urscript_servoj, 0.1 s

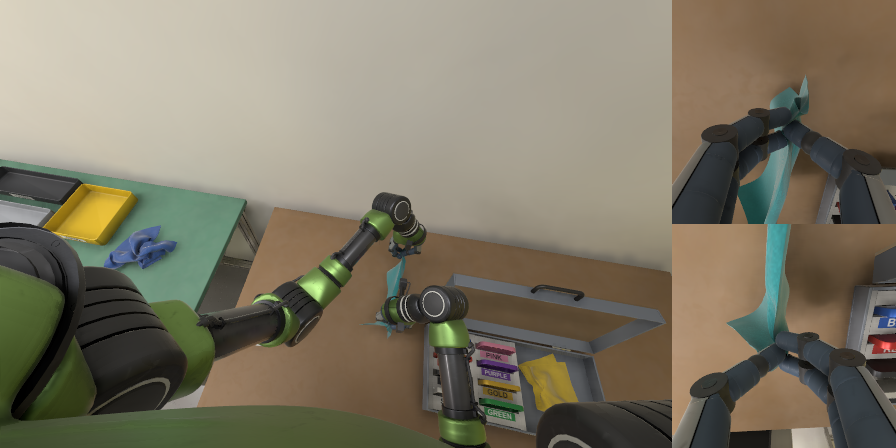R joints -12 -24 128 37 -94 105, 300 -110 987, 2 -3 -100, 5 -100 3, 0, tips 0 -7 144, 12 2 145, -12 2 146. L joints -31 21 79 34 -80 120, 517 -117 988, 0 1 -100, -3 -100 -1, 0, tips 0 9 143, 12 -2 145, -12 -2 145. Torso joints 784. Base. Camera 101 12 1775, 52 10 -85, 19 -98 0
servoj([-0.2178, -0.4234, 2.2344, 0.6545, -1.6427, 1.8304]) # right
rq_move(255) # right
set_thumb([0.000, -0.007, 0.144]) # right
set_index([0.012, 0.002, 0.145]) # right
set_middle([-0.012, 0.002, 0.146]) # right
servoj([-0.5494, 0.3647, 1.3859, 0.5978, -1.3964, 2.0898]) # left
rq_move(255) # left
set_thumb([0.000, 0.009, 0.143]) # left
set_index([0.012, -0.002, 0.145]) # left
set_middle([-0.012, -0.002, 0.145]) # left
set_torso([0.784])
set_base([0.000, 0.000, 0.0000])

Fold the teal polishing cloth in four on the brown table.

servoj([-0.2388, -0.4205, 2.2325, 0.6545, -1.6867, 1.7184]) # right
set_thumb([0.000, 0.018, 0.128]) # right
set_index([0.012, -0.019, 0.133]) # right
set_middle([-0.012, -0.018, 0.134]) # right
servoj([-0.5306, 0.3506, 1.3970, 0.6364, -1.3885, 2.0680]) # left
set_thumb([0.000, -0.015, 0.129]) # left
set_index([0.012, 0.017, 0.134]) # left
set_middle([-0.012, 0.016, 0.135]) # left
set_base([0.000, 0.000, -0.0001])
